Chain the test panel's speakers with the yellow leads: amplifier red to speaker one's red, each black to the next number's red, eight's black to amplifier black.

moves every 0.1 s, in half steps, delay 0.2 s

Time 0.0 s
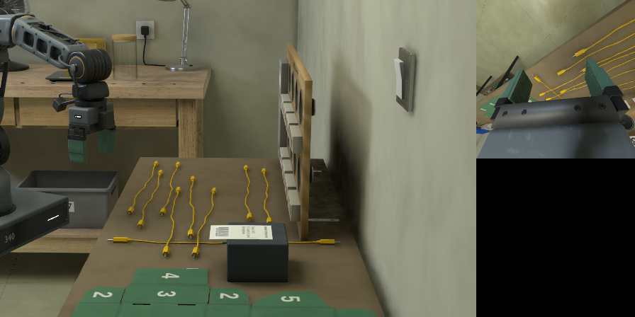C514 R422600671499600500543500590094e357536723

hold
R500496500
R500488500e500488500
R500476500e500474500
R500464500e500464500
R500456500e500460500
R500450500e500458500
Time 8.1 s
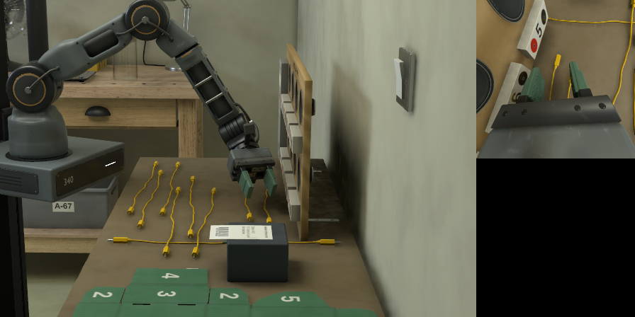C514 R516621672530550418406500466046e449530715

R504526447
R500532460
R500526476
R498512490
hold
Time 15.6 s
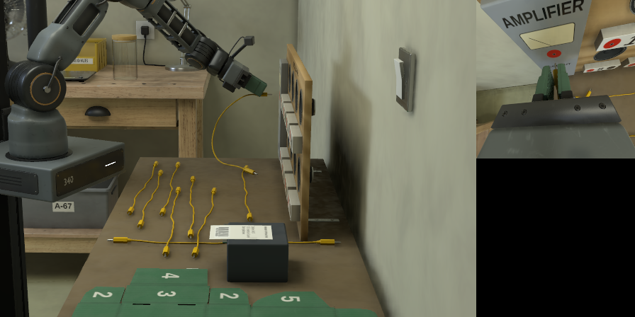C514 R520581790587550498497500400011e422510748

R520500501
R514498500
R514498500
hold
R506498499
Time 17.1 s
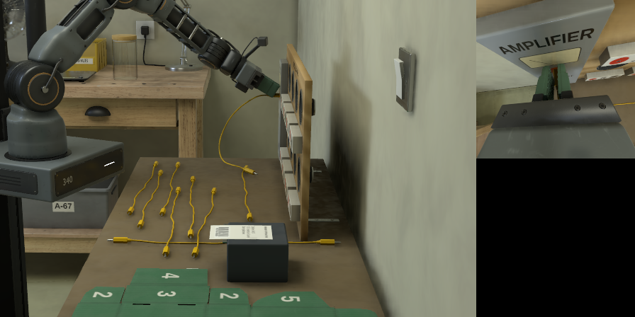C514 R529582790586551498497500400011e427513749

hold
R510500498502500498512
R508500499
R506500499
hold
hold
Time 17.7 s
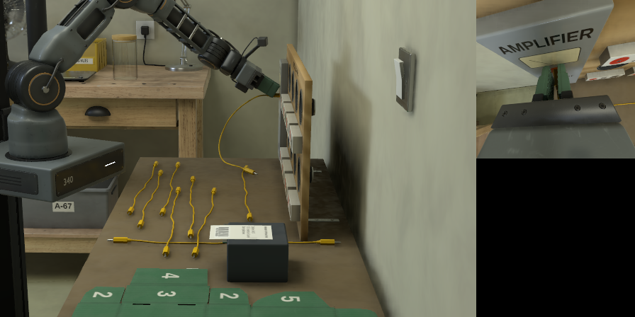C514 R529582790586551498497501400011e426513749

R507500495500502498500
hold
hold
R489494496
R471488497
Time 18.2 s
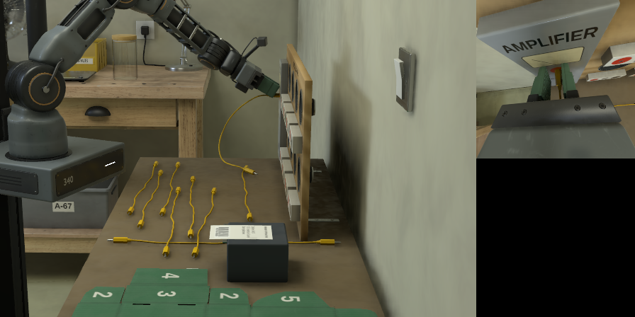C514 R529582791587550498498500400022e426513749

R438482502500502500500
R413486502502506500500
R406500493504516499500
R412524482506524501500
R427562471500528502500
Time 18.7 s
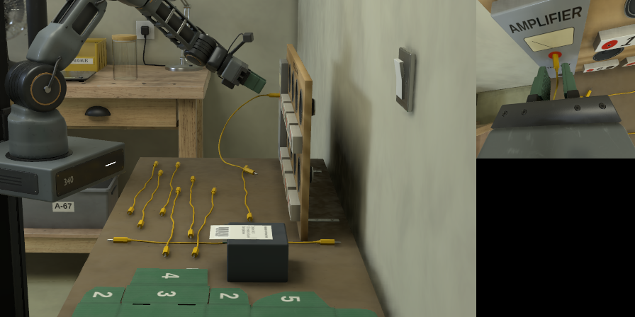C514 R511579789587550494491502400023e416505748

R441592461494530503500
R456610454494532503500
R466612453496530503500
R481606454498526500500
R496592460498520498500
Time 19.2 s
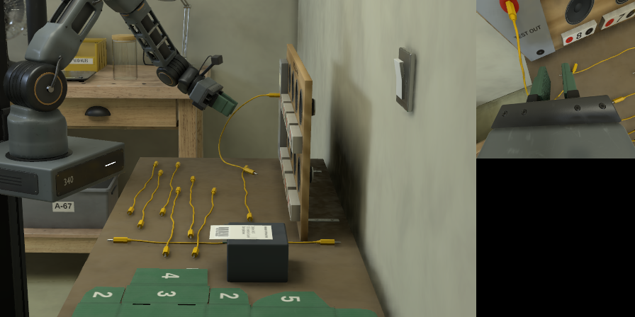C514 R497600781582551472467501405023e419512756

R509566470498512500500
R517538479
R513516490
hold
hold
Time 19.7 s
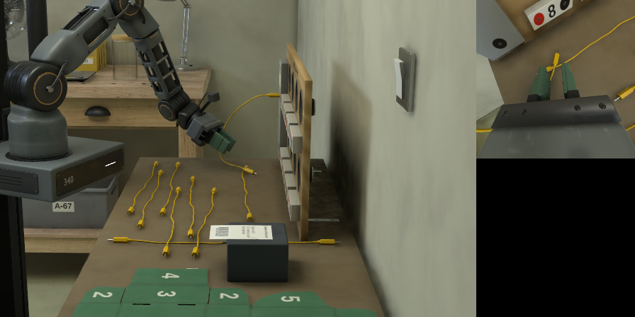C514 R498619772578550461456500410023e427522761

hold
R510502500500512500500
R522504499500524498500
R530510497502530500500
R533514493502530500500
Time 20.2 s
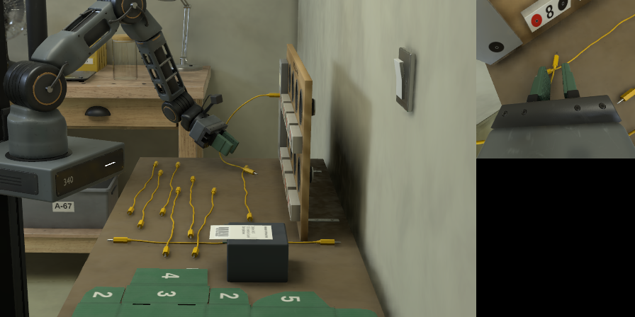C514 R501620772574549455448500415023e429525762

R538522484500522500500
R539532476500514500500
R530536475
R520534483
R511526492
